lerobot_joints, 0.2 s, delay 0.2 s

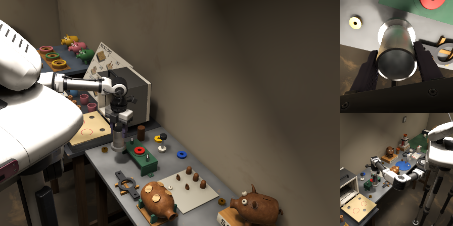R joints -68 104 89 115 -104 -85 -53, 673 71 167, 0 0 -100, 10 -99 0, 48. Torso joints 642. Base. Camera -212 -686 1012, 73 42 -53, 54 -83 8
{"j1.pos": -67.9, "j2.pos": 104.3, "j3.pos": 88.7, "j4.pos": 115.2, "j5.pos": -103.6, "j6.pos": -85.4, "j7.pos": -52.9, "grip.pos": 44, "t1.pos": 642.1, "forward.pos": 0.0, "left.pos": 0.0, "turn_left.pos": 0.0}

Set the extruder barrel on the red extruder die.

{"j1.pos": -54.1, "j2.pos": 104.1, "j3.pos": 90.6, "j4.pos": 105.5, "j5.pos": -103.5, "j6.pos": -85.9, "j7.pos": -56.7, "grip.pos": 35, "t1.pos": 641.7, "forward.pos": 0.1, "left.pos": 0.0, "turn_left.pos": 0.0}
